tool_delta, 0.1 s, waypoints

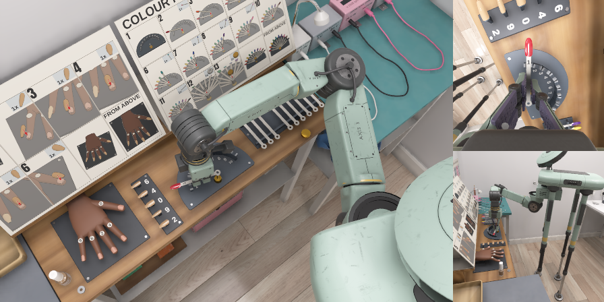R -59 981 371, 0 100 0, -33 0 94, 7. Base. Camera 1048, 1 91 41, 100 -1 0

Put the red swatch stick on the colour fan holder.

R501498504500500501493 B500501500
